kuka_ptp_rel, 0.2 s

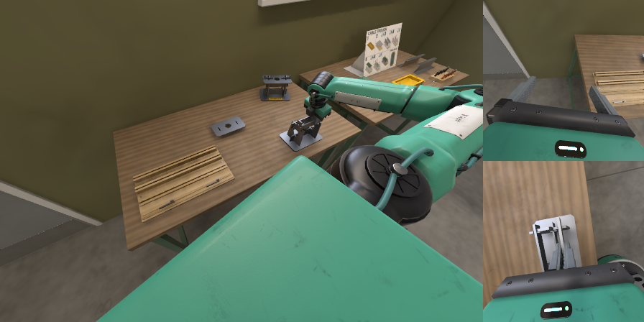R joints 94 105 -107 107 -115 83 109, 341 -712 124, -5 -34 -94, -98 20 -2, 4. L joints 20 50 6 129 -120 85 7, 555 355 299, 73 -28 -63, -40 -92 -5, 110. Torso joints 719. Base. Head -41 54. Camera 108 -49 633, 45 -38 -81, -65 -76 0

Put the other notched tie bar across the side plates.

R: PTP_REL {A1 -0.65, A2 -0.26, A3 -0.80, A4 -0.30, A5 -0.28, A6 -1.36, A7 0.52}
R: GRIP(0.4)
L: PTP_REL {A1 -0.05, A2 0.01, A3 0.06, A4 0.05, A5 0.02, A6 0.01, A7 0.01}
